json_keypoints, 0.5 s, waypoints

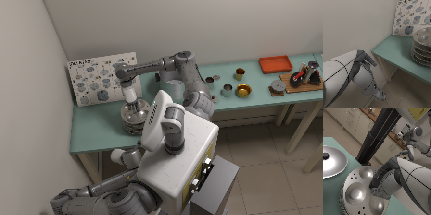R 518 -321 175, 0 0 -100, -77 64 0, 26, tips 15 29 134, 26 71 136, 7 71 135, -11 43 69. L 398 -44 145, 6 -25 -97, -97 -22 0, 61, tips 10 1 134, 16 -103 136, 7 -47 80, -11 -44 71. Base. Camera -208 413 1564, 35 -47 -81, -84 -54 -5
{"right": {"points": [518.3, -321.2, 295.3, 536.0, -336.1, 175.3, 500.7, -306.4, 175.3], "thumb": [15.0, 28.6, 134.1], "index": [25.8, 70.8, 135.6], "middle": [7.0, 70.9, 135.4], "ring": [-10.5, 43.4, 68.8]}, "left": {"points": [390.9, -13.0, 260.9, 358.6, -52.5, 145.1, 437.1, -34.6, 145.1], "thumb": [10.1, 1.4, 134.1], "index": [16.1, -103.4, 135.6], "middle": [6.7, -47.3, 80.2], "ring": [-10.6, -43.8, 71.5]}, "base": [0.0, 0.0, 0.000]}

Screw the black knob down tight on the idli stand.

{"right": {"points": [518.0, -320.6, 283.8, 528.4, -331.0, 163.9, 508.4, -310.4, 163.8], "thumb": [20.1, 71.2, 114.9], "index": [22.5, 46.5, 126.5], "middle": [5.6, 48.4, 125.2], "ring": [-10.5, 44.5, 63.0]}, "left": {"points": [390.3, -12.8, 261.2, 358.0, -52.3, 145.4, 436.6, -34.3, 145.4], "thumb": [10.2, 1.8, 134.1], "index": [16.1, -103.6, 135.6], "middle": [6.7, -47.4, 80.6], "ring": [-10.6, -43.5, 71.8]}, "base": [0.0, -0.2, 0.000]}
